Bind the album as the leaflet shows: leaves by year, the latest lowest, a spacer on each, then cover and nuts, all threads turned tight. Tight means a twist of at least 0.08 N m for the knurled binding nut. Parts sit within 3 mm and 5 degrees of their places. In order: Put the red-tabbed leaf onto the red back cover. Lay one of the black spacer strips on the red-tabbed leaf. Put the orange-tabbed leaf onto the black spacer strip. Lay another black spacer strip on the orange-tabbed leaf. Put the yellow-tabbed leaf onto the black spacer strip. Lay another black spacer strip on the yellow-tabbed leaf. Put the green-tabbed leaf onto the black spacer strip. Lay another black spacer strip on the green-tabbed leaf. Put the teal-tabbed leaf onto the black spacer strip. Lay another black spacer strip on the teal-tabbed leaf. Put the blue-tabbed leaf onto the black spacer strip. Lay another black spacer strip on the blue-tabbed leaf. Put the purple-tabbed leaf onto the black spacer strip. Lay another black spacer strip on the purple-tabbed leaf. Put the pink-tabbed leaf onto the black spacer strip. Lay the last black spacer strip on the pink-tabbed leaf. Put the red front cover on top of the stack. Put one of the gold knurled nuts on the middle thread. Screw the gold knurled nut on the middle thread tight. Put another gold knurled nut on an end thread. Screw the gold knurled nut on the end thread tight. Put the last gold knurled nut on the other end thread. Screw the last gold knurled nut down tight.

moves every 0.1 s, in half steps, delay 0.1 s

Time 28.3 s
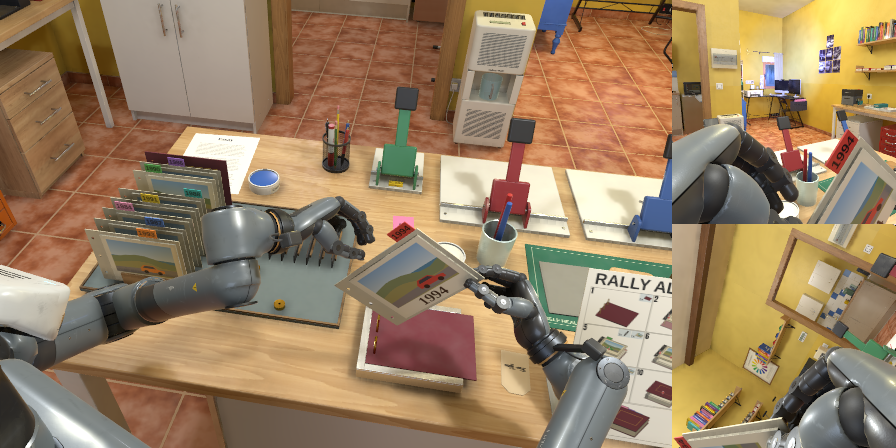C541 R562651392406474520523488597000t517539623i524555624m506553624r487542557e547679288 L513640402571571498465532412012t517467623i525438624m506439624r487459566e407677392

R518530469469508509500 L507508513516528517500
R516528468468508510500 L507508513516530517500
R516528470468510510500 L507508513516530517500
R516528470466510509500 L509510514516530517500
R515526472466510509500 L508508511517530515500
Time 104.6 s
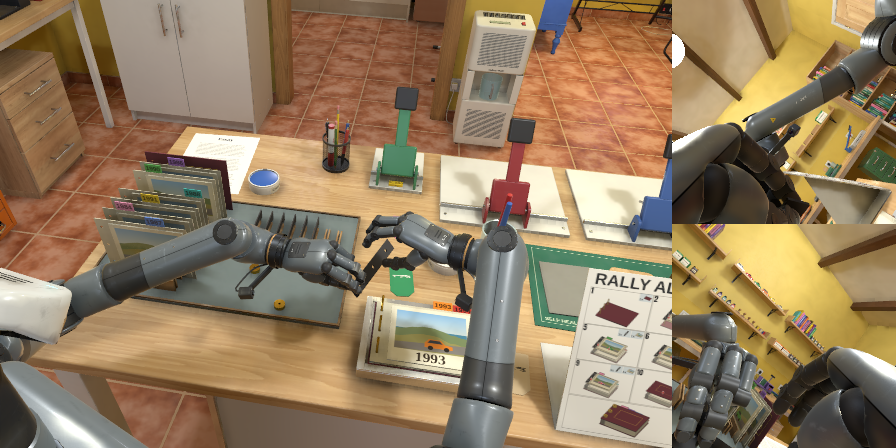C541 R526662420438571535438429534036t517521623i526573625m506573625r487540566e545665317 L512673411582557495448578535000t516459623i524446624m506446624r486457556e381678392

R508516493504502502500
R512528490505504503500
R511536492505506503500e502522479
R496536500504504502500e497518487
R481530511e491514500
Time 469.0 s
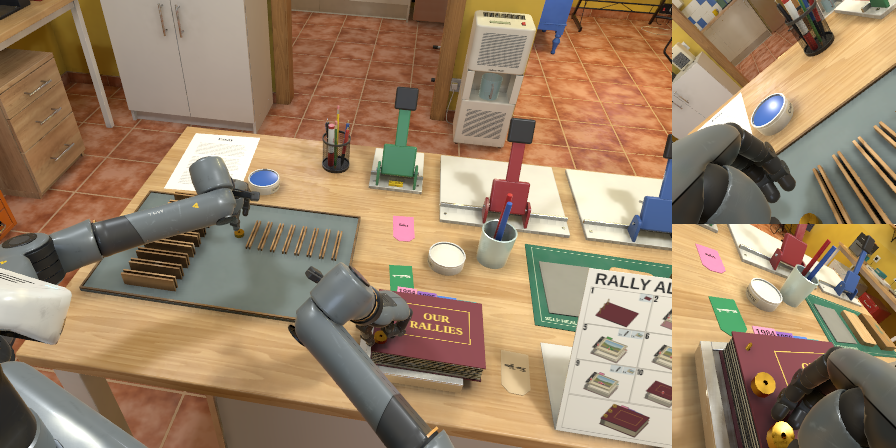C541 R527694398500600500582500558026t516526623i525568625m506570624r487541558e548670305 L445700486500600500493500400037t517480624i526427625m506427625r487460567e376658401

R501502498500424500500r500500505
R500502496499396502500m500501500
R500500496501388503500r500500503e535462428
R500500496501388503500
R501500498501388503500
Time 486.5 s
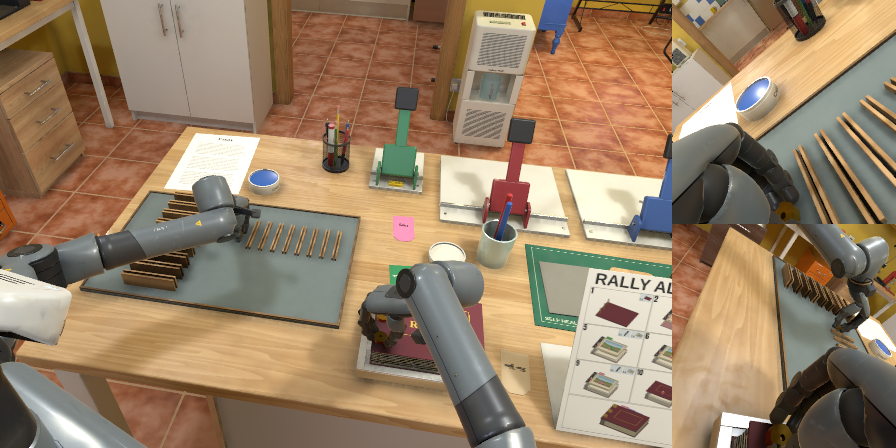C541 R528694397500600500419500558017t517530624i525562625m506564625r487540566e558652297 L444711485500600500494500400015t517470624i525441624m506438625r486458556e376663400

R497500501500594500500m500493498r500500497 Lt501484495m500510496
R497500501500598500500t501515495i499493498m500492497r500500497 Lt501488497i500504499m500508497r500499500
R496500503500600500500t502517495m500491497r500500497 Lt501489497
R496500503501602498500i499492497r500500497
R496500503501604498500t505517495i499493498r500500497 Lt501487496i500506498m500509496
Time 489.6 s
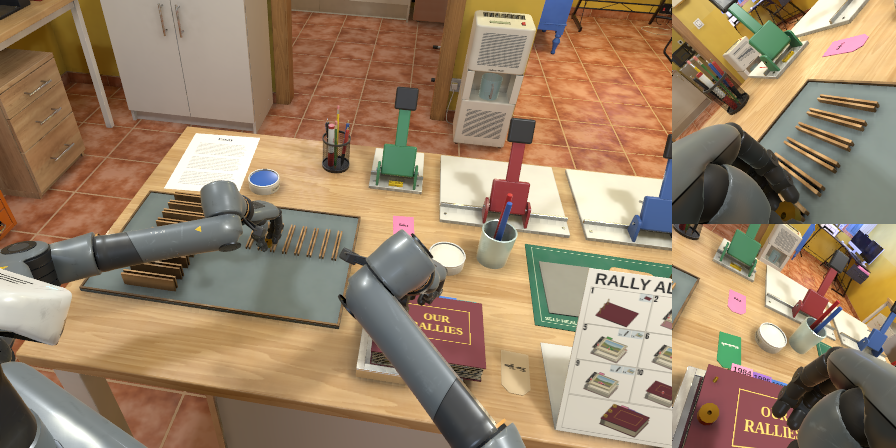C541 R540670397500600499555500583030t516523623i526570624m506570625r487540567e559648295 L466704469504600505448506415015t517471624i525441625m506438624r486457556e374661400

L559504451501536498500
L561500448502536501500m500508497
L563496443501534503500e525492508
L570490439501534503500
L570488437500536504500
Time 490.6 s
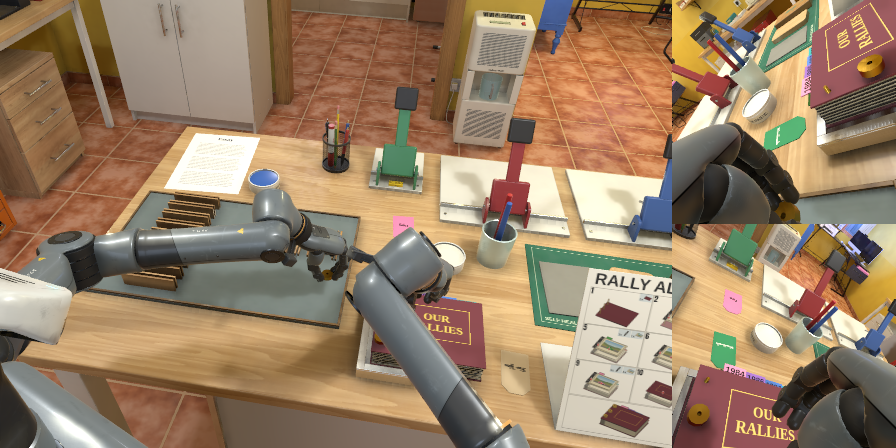C541 R541669397501600500555500583030t516523624i526570624m506570625r487540567e559647295 L502698439502600502406503466015t517471624i525441624m506438624r486457556e393658403

L567460458498536504500
L566460460499536502500
L565464461499534502500t501486496i500505498
L562472462499534502500t501484496i500506498m500509496
L557482464499532502500t501484495m500510496
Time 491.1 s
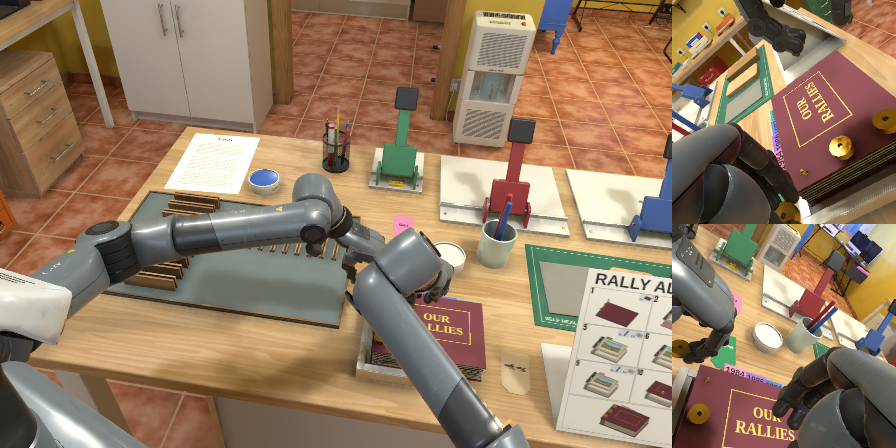C541 R541669397501600500555500583030t516523624i526570624m506570625r487540567e559647295 L521688428501600501400501499015t516471624i525441625m506438624r486457556e411652403

L545500474499524502500
L529514483499514502500
L514518491500508500500
L504514497t501487496i500505498m500509496
Lt501489497i500504499m500508497
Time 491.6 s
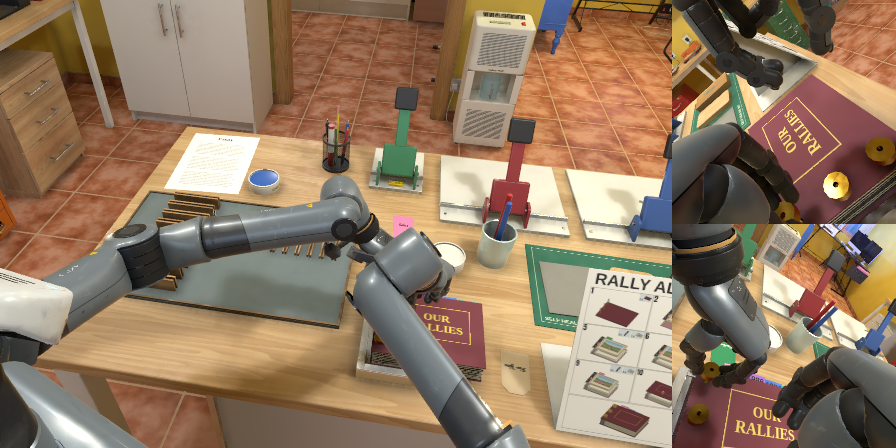C541 R542669397500600500555500583030t516523624i526570624m506570625r487540567e559647294 L530690423500600500401500516015t516470623i525441625m506438625r486457556e424649399

hold
hold
L503502499
L504506500
L503508499
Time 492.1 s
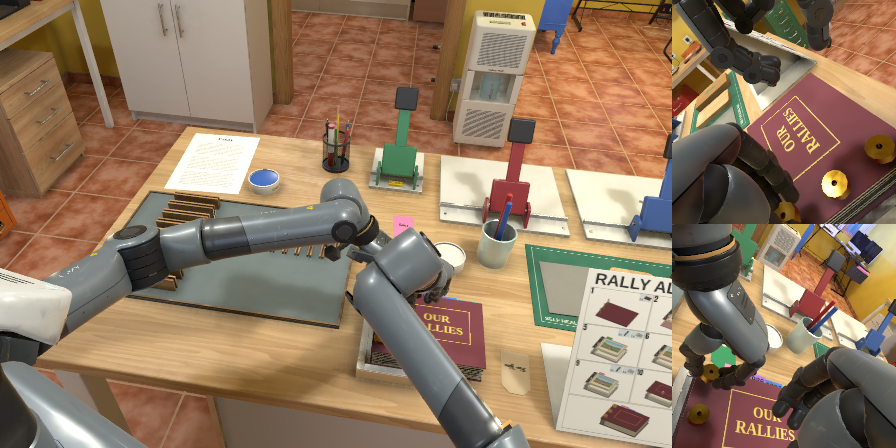C541 R541669397500600500555500583030t516523624i526570624m506570625r487540567e559647294 L530691423500600500401500516015t516471623i525441625m506438625r486457556e424650399

L501508498
L500508500
L500506500
L500506500
L500506500
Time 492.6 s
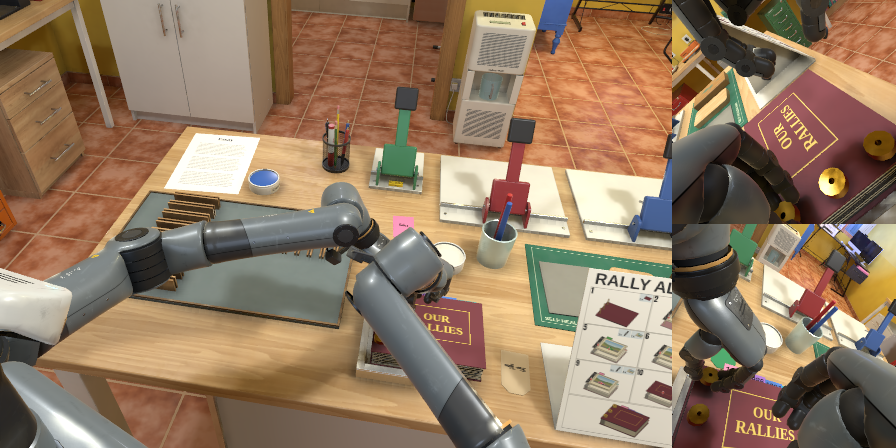C541 R541669397500600500555500583030t516523624i526570624m506570625r487540567e559647294 L530693423500600500401500516015t516471623i525441625m506438625r486457556e424651398

L500504500
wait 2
Rt501497500i500503500m500503500 Lt500494499i500502500m500504499
Lt501500500i500500501m500501500
Rt500498500 Lt500501500i500499500m500499500
Rm500501500 Lt500501500i500498500m500498500
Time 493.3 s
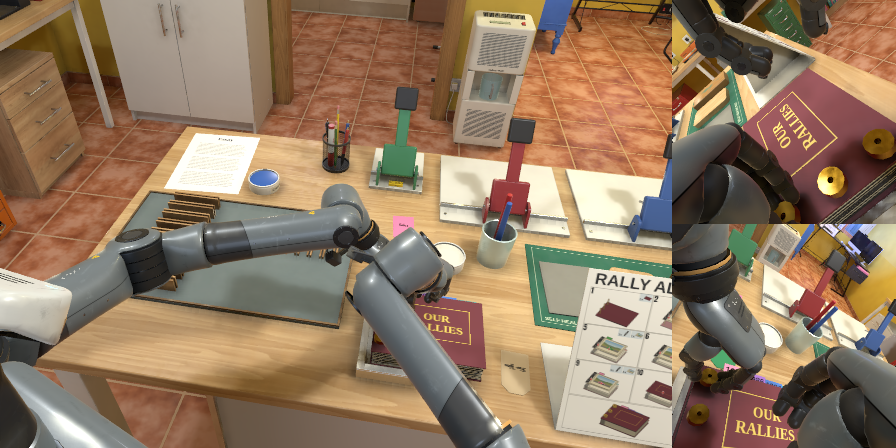C541 R541669397500600500555500583034t517521624i526572624m506572625r487540567e559647294 L530694423500600500401500516017t516472624i525440625m506437625r486457556e425651398

Lt500502499i500497499m500498499
Lt500502500i500497500m500497500
Lt500508500i501489500m500492500r500502504
Lt500506500i501489500m500492500r500501505
Lr500501505
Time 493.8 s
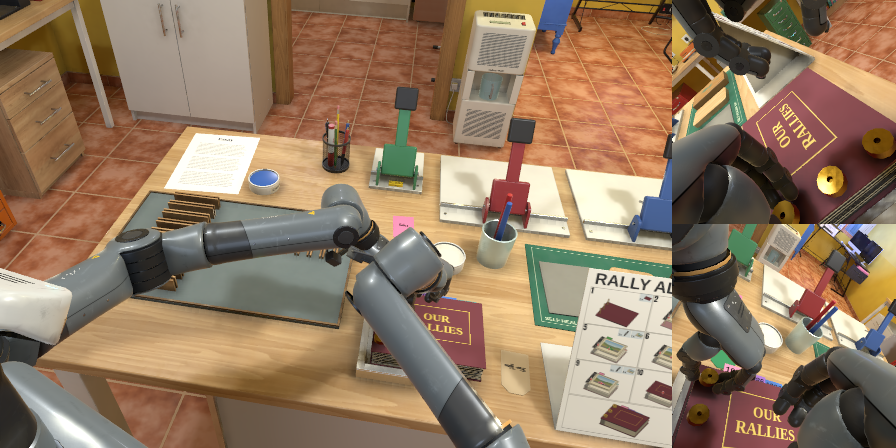C541 R541669397500600500555500583036t517521624i526573624m506573625r487540567e559647294 L530694423500600500401500515026t517476624i525435625m506432625r486457557e425651398

Lr500501505
Lr500501505
Lr500501504
hold
hold
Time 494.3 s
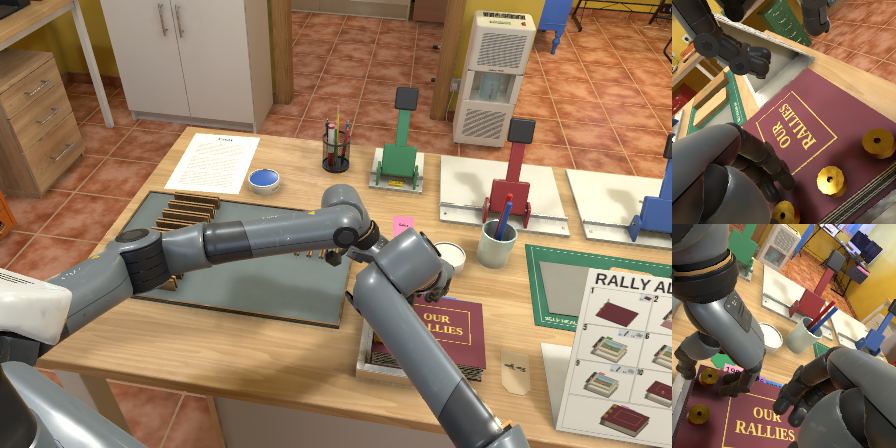C541 R541669397500600500555500583036t517521624i526573624m506573625r487540567e559647294 L530694423500600500401500515037t516480623i526427625m506427624r487459566e425651398

R499500502500498500500 L498492499e495490504
R496502507500494500500 L496478500
R494508517500484500500 L479462501500496500500
R488514528500474500500 L453450500498492499500
R483518536500468500500 L428448501496490498500
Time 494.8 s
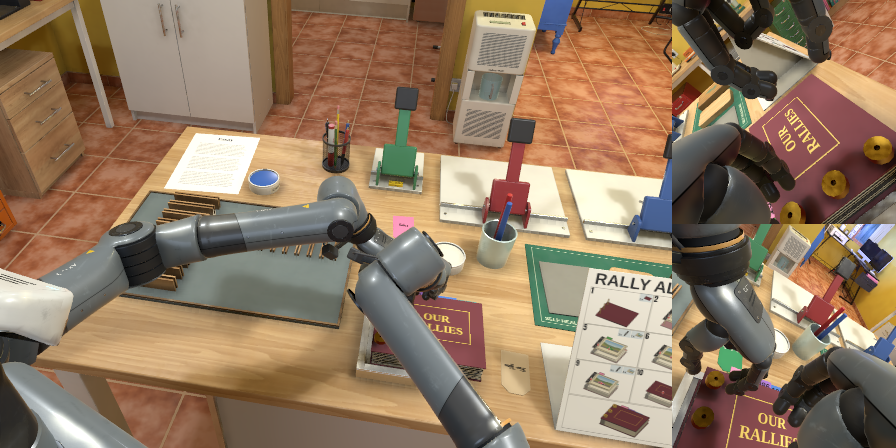C541 R541671400500600499548500588036t517521624i526573624m506573625r487540567e559648295 L527688423500600500401500514037t516480623i526426625m506427624r487460566e422649400

R483522543500466500500 L411458503495488497500
R483528545502466501500 L402470503495484497500
R483534545502466501500 L398476502495484497500
R484532544502464501500 L399476500496484500500
R484524539502464501500 L399474500496482500500e398484497
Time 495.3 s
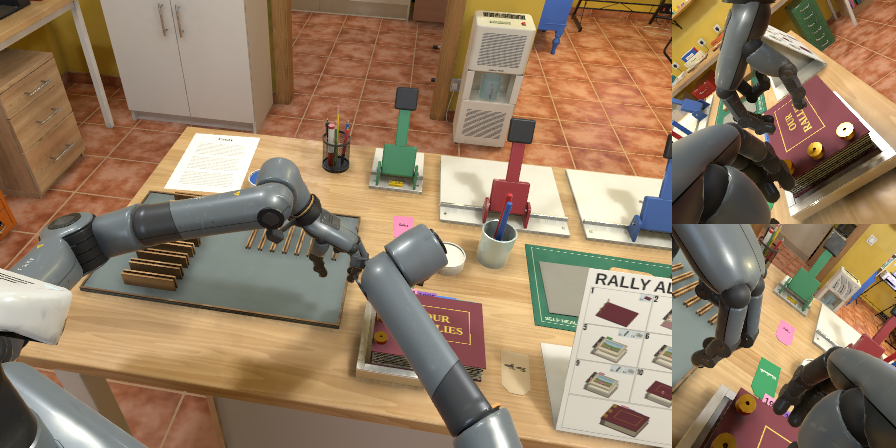C541 R536678412500600499518501598036t517521624i526573624m506573625r487540567e557651302 L502678423503600498400503501037t516480623i526426625m506427624r487460566e396650406

R485516533502464501500 L402468499496482500500e403480491
R487510529502464501500 L402462499496480503500e409478485
R488508528502466501500 L403462497500476504500e410472478
R489512526500468500500 L403460497501476503500
R492516520500472500500 L404462498501476503500
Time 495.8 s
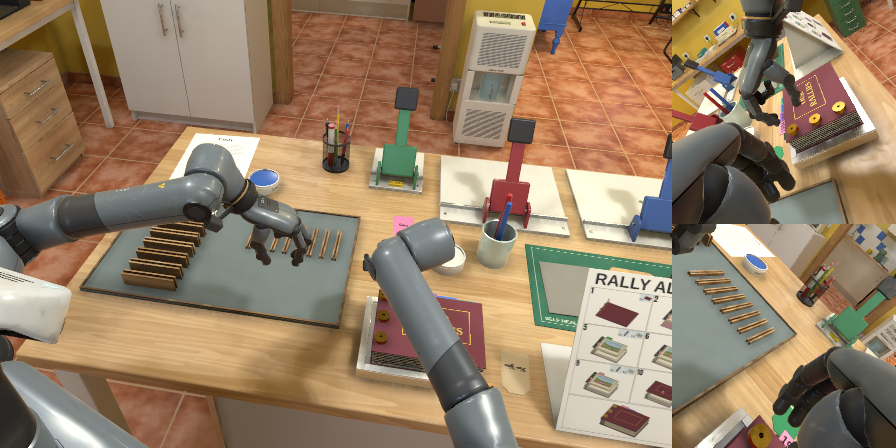C541 R533682421500600500484500599036t517521624i526573624m506573625r487540567e554652309 L476668422503600498402502481037t516480623i526426625m506427624r487460566e370645402

R495520513502482501500 L405464501503476504500
R496516507502468501500 L421472500503480504500
R502510501500432500500 L446480499501486503500
R503500499500404500500 L470490501499492502500
R504500502502392501500
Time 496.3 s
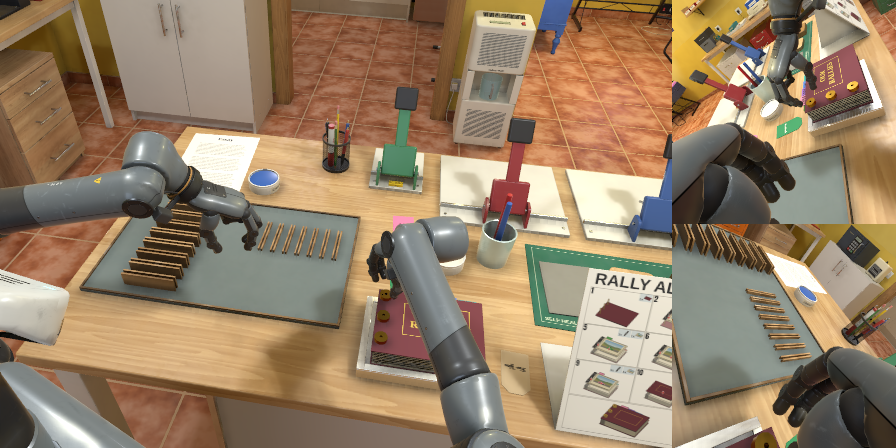C541 R532686423501600499452501588036t517521624i526573624m506573625r487540567e550652316 L457661421501600501406501465037t516480623i526426625m506427624r487460566e350635392

R501498503502410501500 L496500503
R497498501500452500500
hold
hold
hold
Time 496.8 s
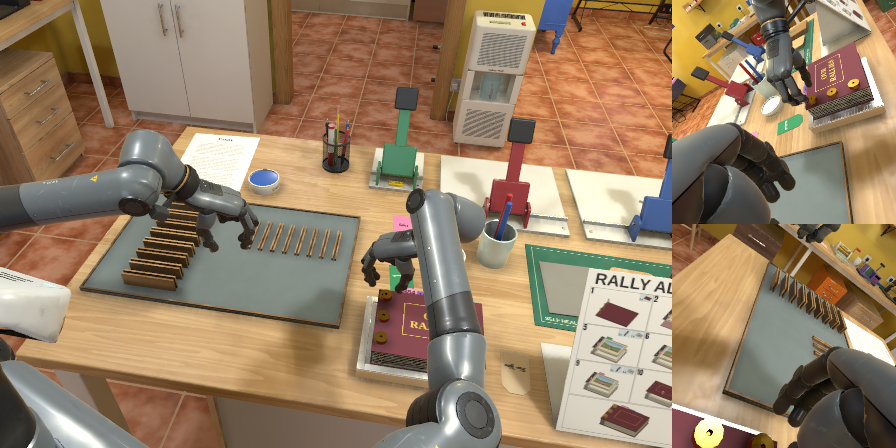C541 R532686423501600500410500544036t517521624i526573624m506573625r487540567e542648329 L455661421500600500407500464037t516480623i526426625m506427624r487460566e348634391

hold
R500500500
L499500502
hold
hold
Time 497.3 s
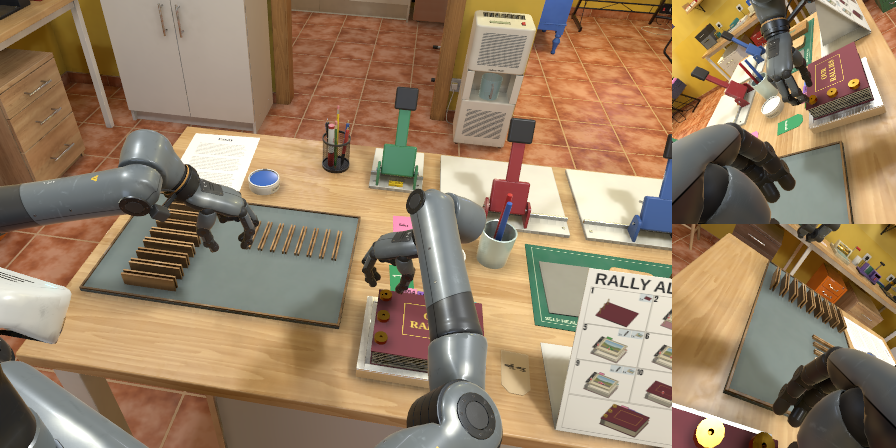C541 R532686423501600500410501544036t517521624i526573624m506573625r487540567e542648329 L455661422500600500407500464037t516480623i526426625m506427624r487460566e348634391

hold
R500508500t500501500m500499500
R501516498t500505499i500498500m500497499
R499524497t500502500m500498500
R499528497t500503500i500499500
R501526498t501508499i500497500m500496499r500500498
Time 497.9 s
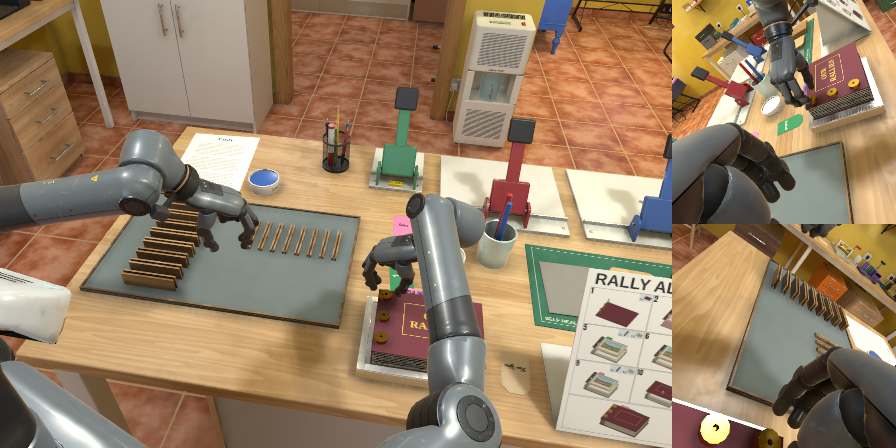C541 R532689423501600500410501544031t517524623i526571624m506571624r487540567e542649328 L455661422500600500407500464037t516480623i526426625m506427624r487460566e348634391

R500520500t500501500i500499500m500499500r500501500
R500510500t500498500r500500501
Rr500500501
L500500500
Rt500503500i500496500m500495500
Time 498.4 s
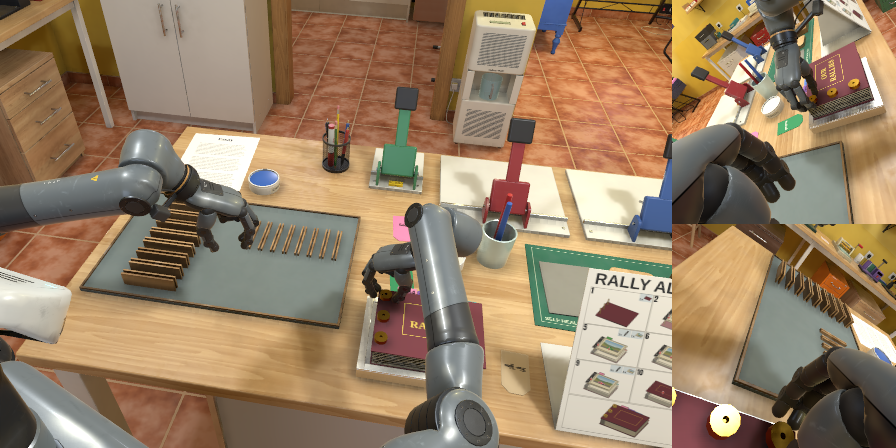C541 R532694423501600500410501544029t517524623i526570624m506570625r487540567e542651328 L455661422500600500407500464037t516480623i526426625m506427624r487460566e348634391

hold
Rt500504500i500496500m500495500
Rt500503500i500496500m500495500
Rt500503500i500496500m500495500
Rt500498500i500496500m500500499
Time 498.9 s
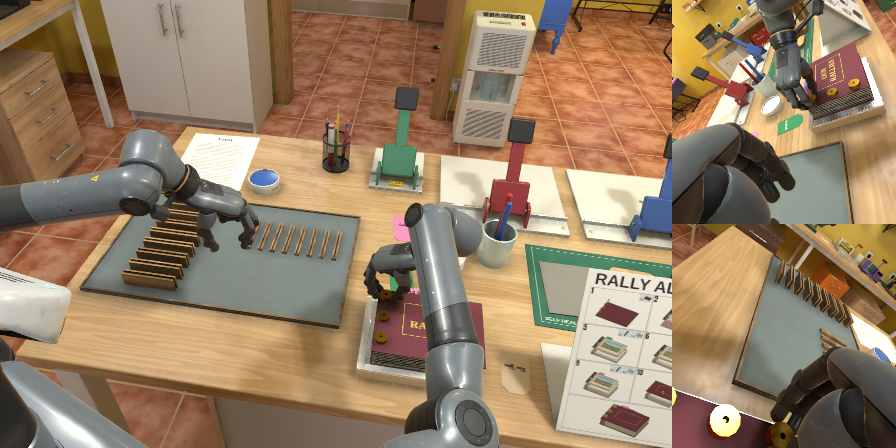C541 R532694423501600500410501544020t517528623i525564624m506564625r487540567e542651328 L455661422500600500407500464037t516480623i526426625m506427624r487460566e348634391

Ri500496500m500501499
Rt500499500i500499500m500498499
Rt500506499i500498499m500495499r500500499
Rt501512497i500496498m500493498r500500497
Rt501514497i500494498m500493498
Rm500493497r500500497
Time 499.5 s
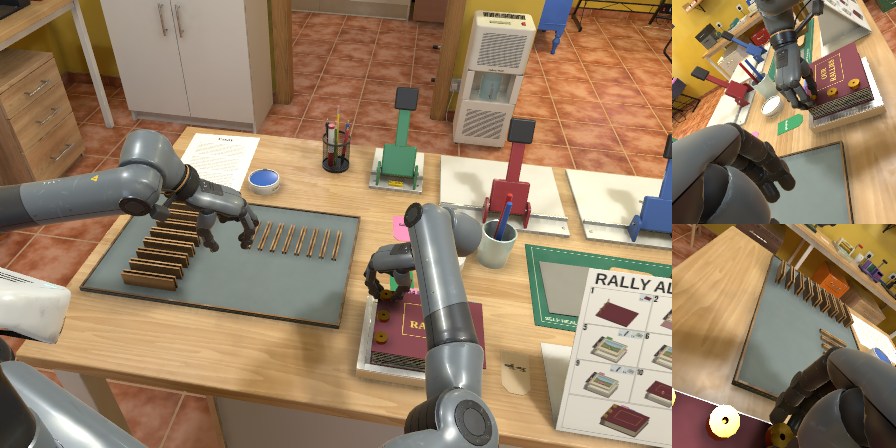C541 R532694423501600500410501544017t517529623i525562624m506563624r487540565e542651328 L455661422500600500407500464037t516480623i526426625m506427624r487460566e348634391

Rr500500497
Rt501511497m500492497r500500497
Rr500500497
hold
Rt501512497r500501497
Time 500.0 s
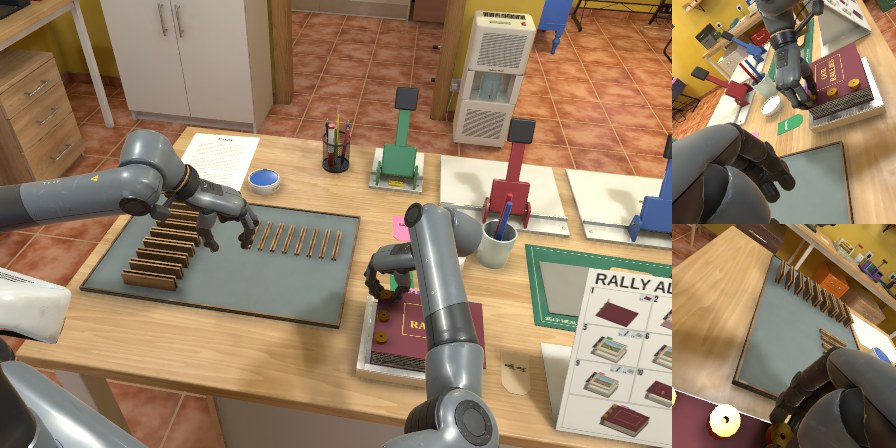C541 R532694423501600500410501544016t517530623i525562624m506563624r487540560e542651328 L455661422500600500407500464037t516480623i526426625m506427624r487460566e348634391

R500500500500524500500i500494498e519504476
R500500500500570500500t501513496r500501498
R501502498500598500500m500492497r500501499
R499502497500602500500r500501499
R498502499500602500500e520524452
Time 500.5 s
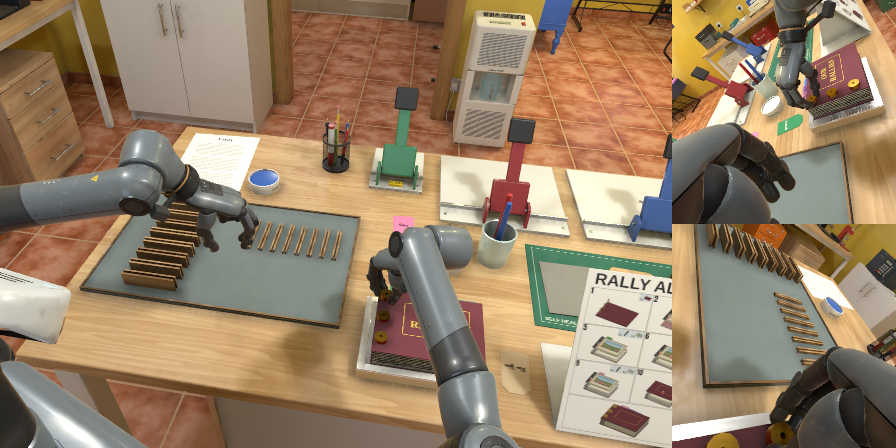C541 R532694423501600499445501584016t517530623i525562624m506563625r487542557e549654318 L455661422500600500407500464037t516480623i526426625m506427624r487460566e348634391

R498502499500600500500
R498502499500602500500
R497502501500606500500
R497502501501610498500
R499502502499612497500
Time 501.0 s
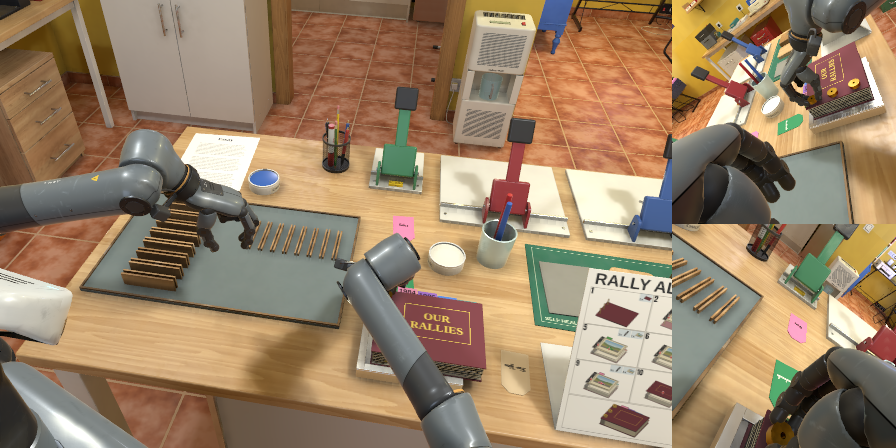C541 R532694423499600500537501593016t517530623i525562624m506563625r486542557e550660313 L455661422500600500407500464037t516480623i526426625m506427624r487460566e348634391

R499502502498612499500t501509498i500495499m500493498
R500502500498612499500t500503500i500499500m500498500
R500500500496602498500t500499500i500501500m500501500
R498502499497562496500i500502500m500502500e454492546
Rt500499500i500502500m500502500
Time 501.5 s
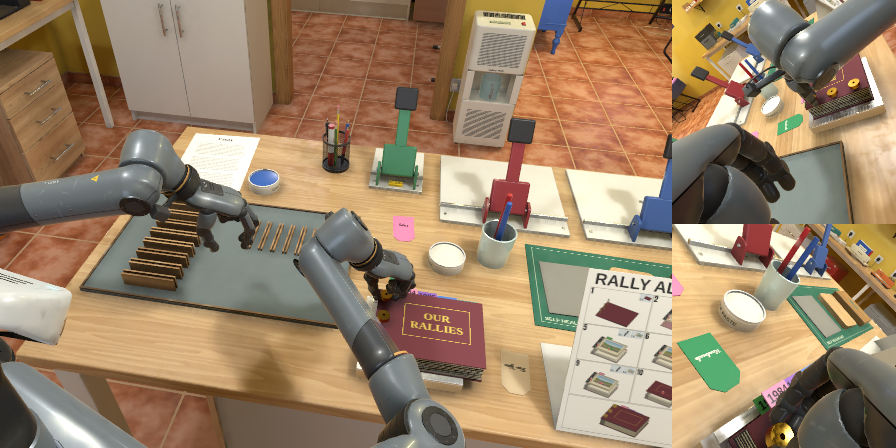C541 R532693424499600500597501522019t516528623i525563624m506564625r486542557e534663330 L455661422500600500407500464037t516480623i526426625m506427624r487460566e349634392

Rt500498500i500503500m500502500
Rt500496500i500504500m500504500
Rt500497500i500504500
Rm500503500r500499503
R500498500499490502500i500502500r500499505
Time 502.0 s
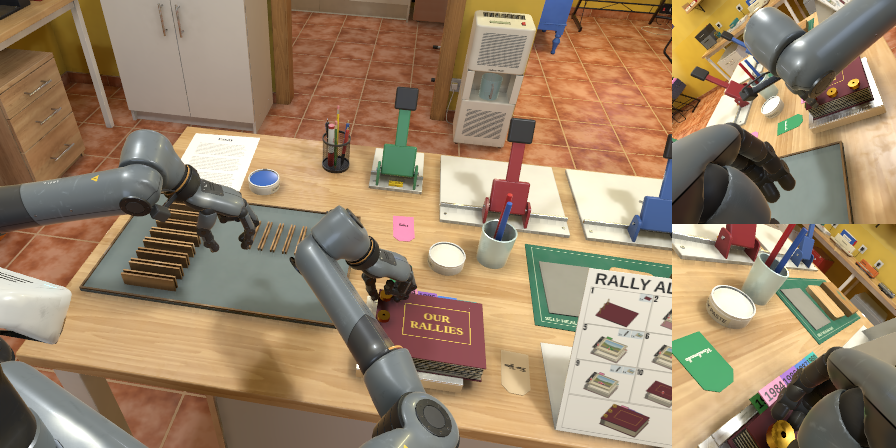C541 R532694423500600500598500519027t516525623i525568624m506569625r486542557e532662332 L455661422500600500407500464037t516480623i526426625m506427624r487460566e348634391

R500498500499450502500t500499500m500501499r500499505
R498498499502410501500i500501500r500499506
R499498497502394501500r500499505e567496426
R500498496502390501500
R499500497501388503500
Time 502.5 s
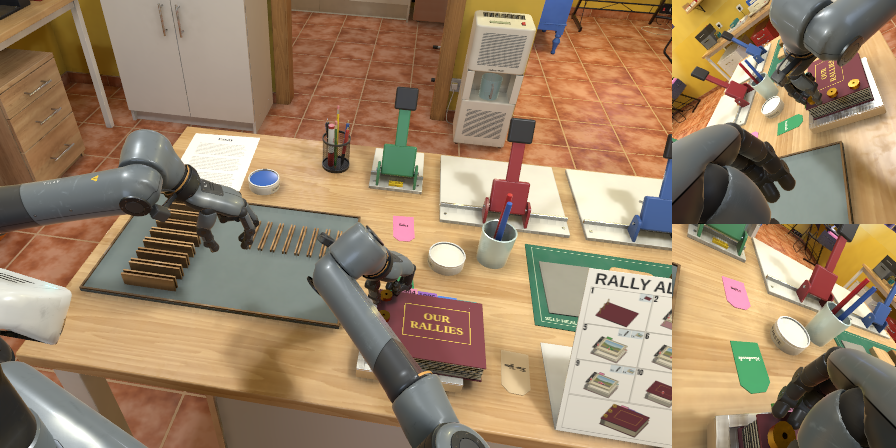C541 R531694423500600499566501575029t516524623i526569624m506570624r487540565e543662322 L455661422500600500407500464037t516480623i526426625m506427624r487460566e348634391

R499500497501388503500r500500501
R501498498502392501500
R504500497502392501500e518462491
R503498499501396503500
R503496499501400503500t501501500i500499500m500499500
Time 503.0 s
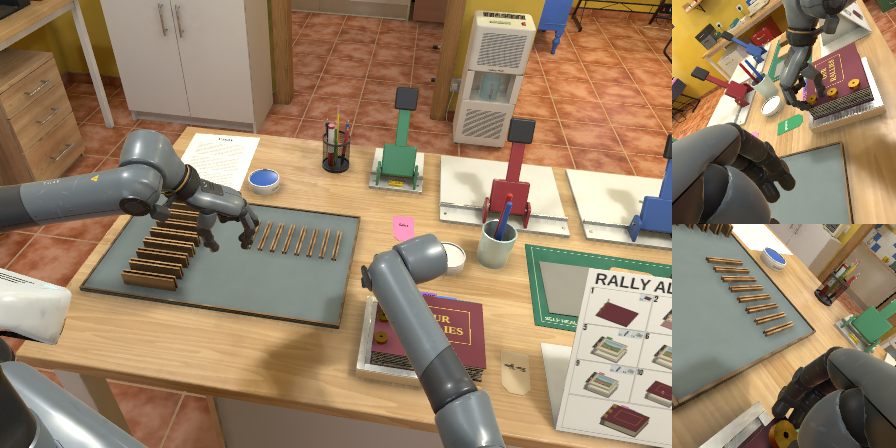C541 R532694423502600499470502595029t516524623i526569624m506570624r487540567e551656312 L455661422500600500407500464037t516480623i526426625m506427624r487460566e348634391

R502496501501396503500t501504500i500496500m500496500
R502498501501394503500
R497498501501426503500t500504500i500496500m500496500
R497498501501470503500t500503500i500496500m500496500
Rt500498500i500496500m500496500
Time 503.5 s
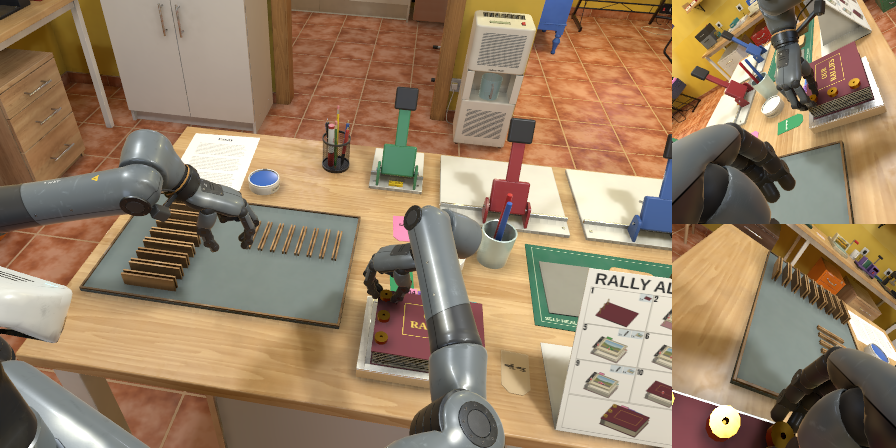C541 R532694423501600500411501545021t517528623i525565624m506566624r487540567e543650327 L455661422500600500407500464037t516480623i526426625m506427624r487460566e348634391

Ri500496500m500496500
R500498500498504499500i500496500m500501500
R500500500498538499500t500502500i500499500m500499500
R500500500498580499500t500508499i500497499m500496499r500500498e548516428
R499500497500600500500t501514497i500495498m500493498r500500497
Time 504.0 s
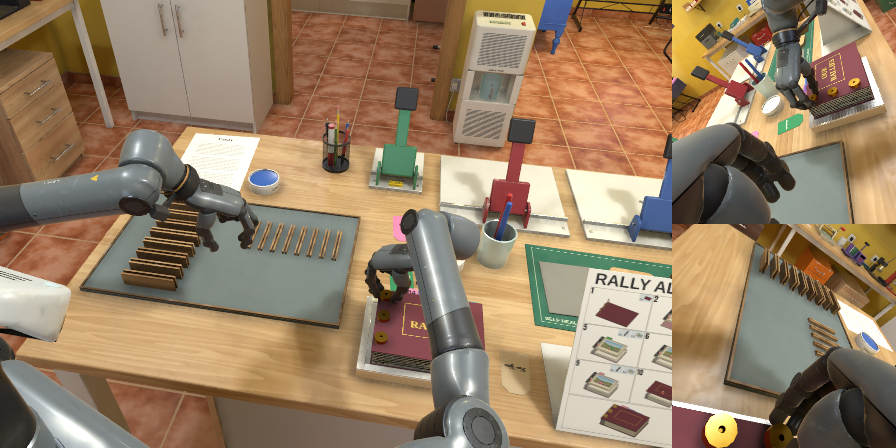C541 R532694423501600499421501561019t517527623i525562625m506563625r487540567e544651325 L455661422500600500407500464037t516480623i526426625m506427624r487460566e348634391

R498502499502602501500t501515496i499493497m500493497r500500497e532520438
R497502501500604500500t502514496i499490497m500491496r500500497e504552462
R497500501500608500500r500500497e488560485
R497500501501610498500r500500497
R497500501499612497500i499491497m500492497r500500497
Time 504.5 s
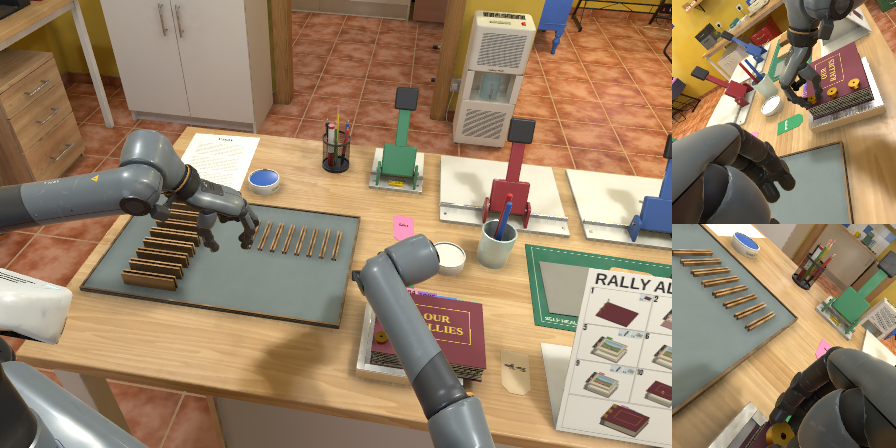C541 R532694423500600499507501600015t516530623i525561625m506562624r487540562e550660312 L455661422500600500407500464037t516480623i526426625m506427624r487460566e348634391

R499498502499612497500r500500497
R499498502499610497500i499492497e452506563
R499498502499612497500t501506499i500496499m500496499r500501500e445494573
R499498502498610499500t500501500i500501500m500501500r500500502
R497498501498582499500t500499500i500501500
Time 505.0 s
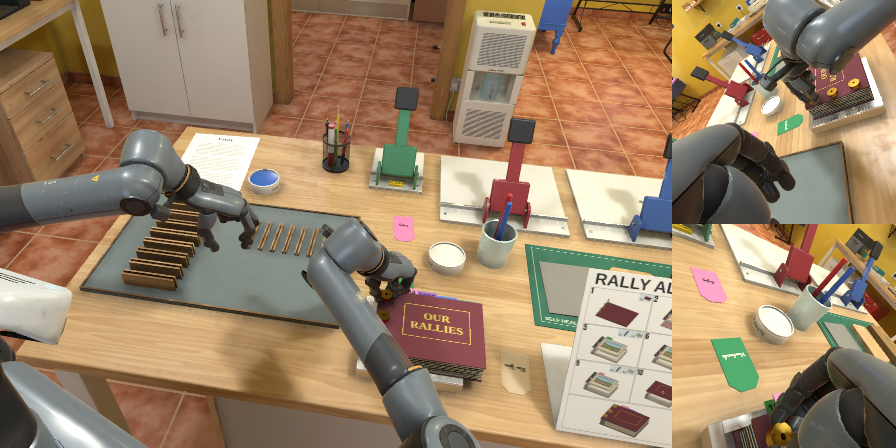C541 R532694424499600500590501545016t516529623i525561625m506563625r487541559e539664325 L455661422500600500407500464037t516480623i526426625m506427624r487460566e348634391

R496498500497538496500t500499500i500502500m500502500
Rt500498500i500502500m500501500
Rt500497500i500503500m500502499
Rt501496500i501507500m500505499r500500503
Ri501507500r500500504
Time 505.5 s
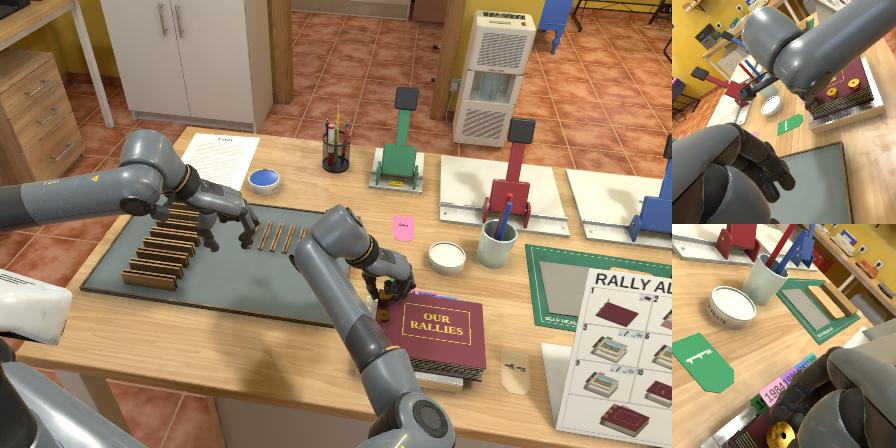C541 R531693424500600500598500519023t516526623i525566625m506567625r487540561e531663333 L455661422500600500407500464037t516480623i526426625m506427624r487460566e348634391

Ri500504500m500502500r500500504
R500500500499472502500r500500503
R501500498501428503500i500499500r500500502e556500448
R502500496502398501500
R501502494502388501500r500500501
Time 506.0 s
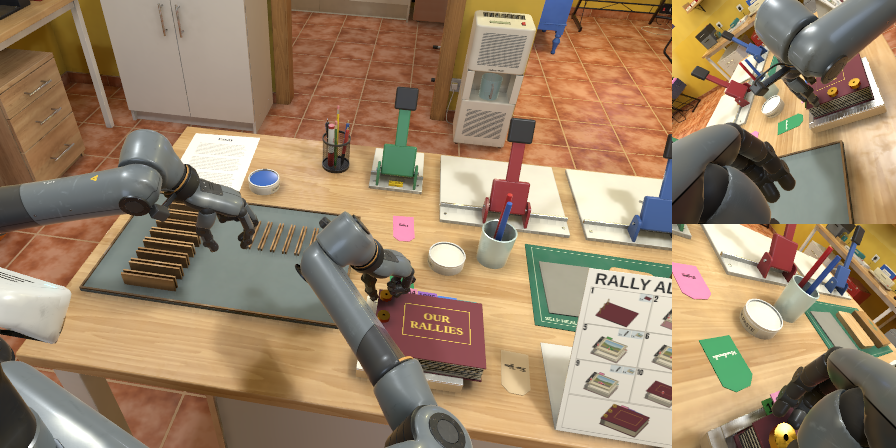C541 R531693424500600499586500552030t517524623i526570625m506570624r487540566e537663328 L455661422500600500407500464037t516480623i526426625m506427624r487460566e348634391

R500502496501388503500
R499500497499390502500e544478444
R499500497502390501500
R501498498503392504500
R504498497501396503500e509466505
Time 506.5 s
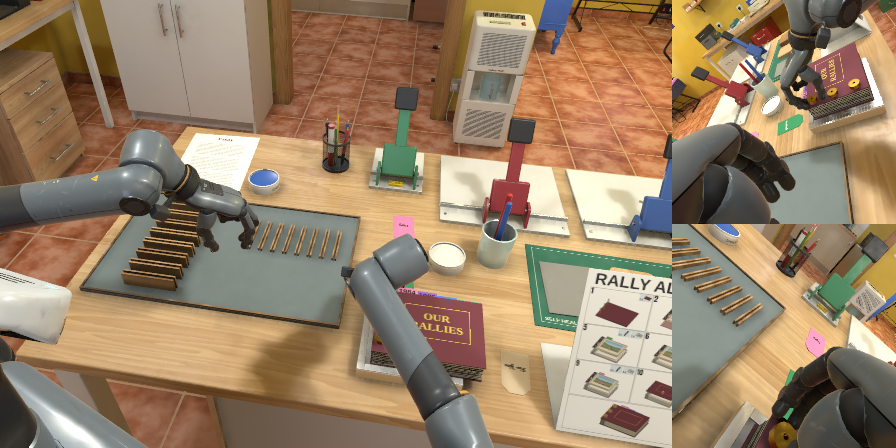C541 R531694423501600499499501600030t517524623i526570625m506570624r487540567e550660312 L455661422500600500407500464037t516480623i526426625m506427624r487460566e348634391

R504498497501398503500
R504498500501398503500t500504500i500495500m500496500
R502498501501392503500
R499496502501406503500t500504500i499494500m500495500
R497498501501448503500t500504500i499494500m500495500
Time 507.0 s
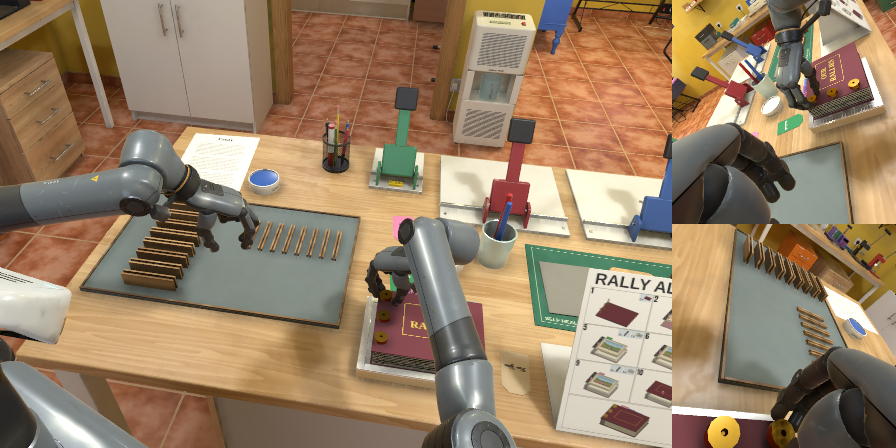C541 R532694423501600500418501557023t517527623i525566625m506566624r487540567e546653322 L455661422500600500407500464037t516480623i526426625m506427624r487460566e348634391

Ri499494500m500495500
R499498497500498500500t500499500i500499500m500495500
Rt500502500i500497499m500499500
R500500500498518499500t501508498i500495498m500497498r500500499
R500500500498560499500t502514496i499492497m500495497r500500497
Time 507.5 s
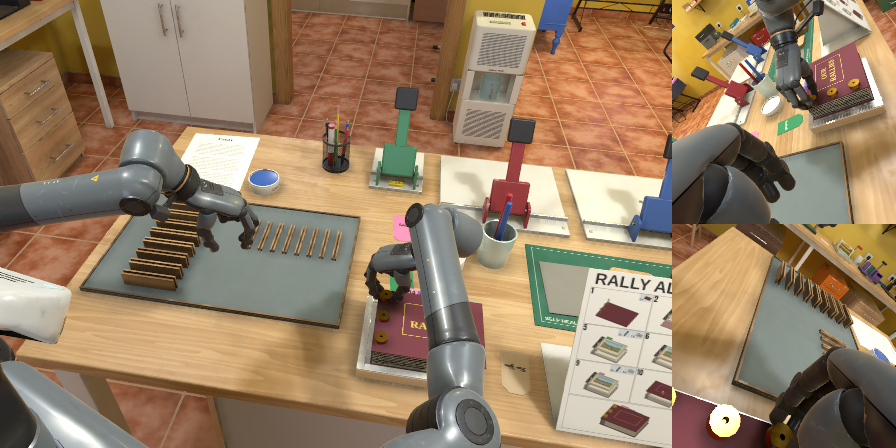C541 R532694423501600500411500546018t516527624i525562625m506562625r487540567e542650328 L455661422500600500407500464037t516480623i526426625m506427624r487460566e348634391

R501500498500594500500t501512497i499493498
R499500497500602500500t501513496r500500497
R496500500500602500500t502513497i499492498m500494498r500500497e513544453
R497500501501606498500t502514496i499490497m500492497r500500497e493560474
R497498501501610498500r500500497
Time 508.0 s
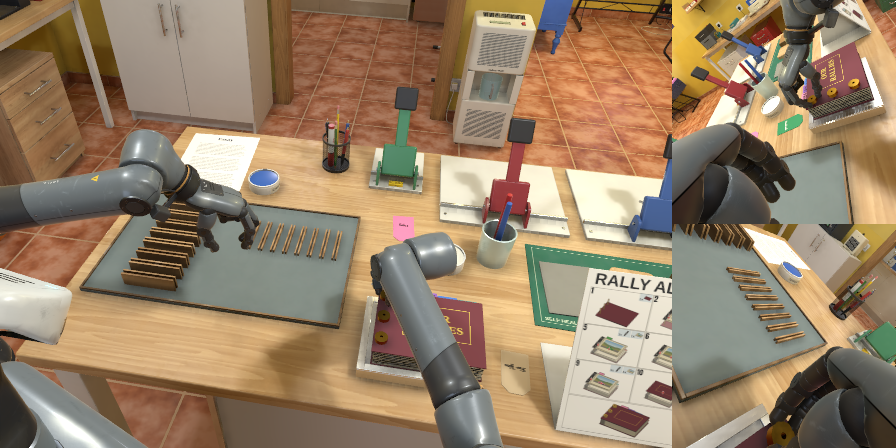C541 R532694423500600499477501597016t516530623i525562625m506562624r487540562e550657313 L455661422500600500407500464037t516480623i526426625m506427624r487460566e348634391

R497498501501610498500t503514496r500500497
R496498503501610498500
R496498503500612500500r500501498
R496498503498612499500t502510497i499493498m500495498e448496570
R496498503497612496500t500503499i500498499m500499499r500500501
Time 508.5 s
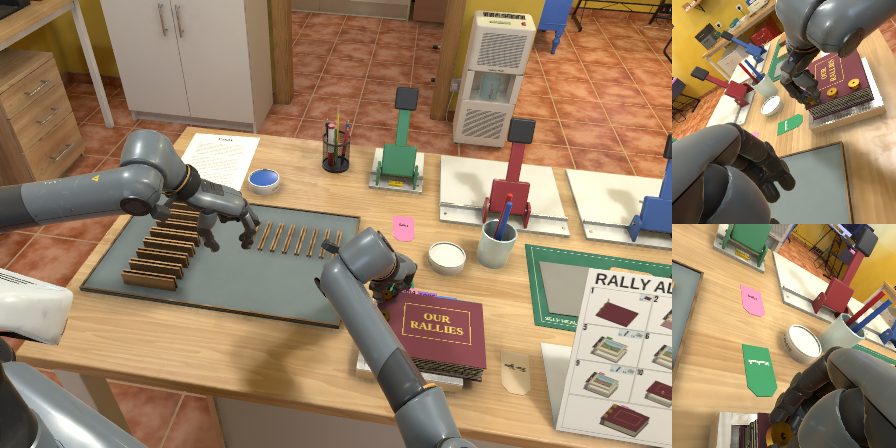C541 R532694423498600500572501570015t516530623i525562625m506562624r487541558e543666319 L455661422500600500407500464037t516480623i526426625m506427624r487460566e349634392

R496496503497600496500t500499500i500501500m500501500
R496496500499560497500t500499500i500502500m500501500
Rt501498500i500502500m500501500
Rt500498500i500502500m500501499
Rt500495500i501507500m500504499r500500501
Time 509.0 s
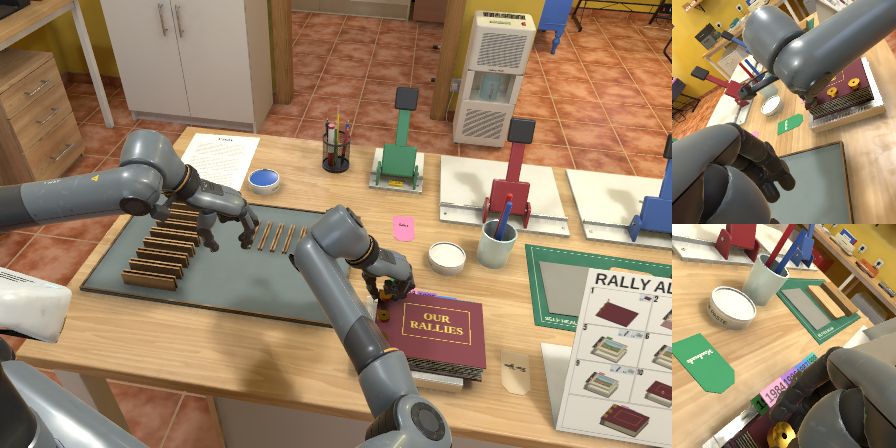C541 R531693424500600500598500519021t516527623i525565625m506566625r487541559e531665332 L455661422500600500407500464037t516480623i526426625m506427624r487460566e348634391

Rt500497500i501507499m500505499r500499504
Rt501498500i500504499m500504500r500500506
Rm500501501r500500505
R500500500499472502500i500499500r500500503
R500500500499426502500r500500502e555500450
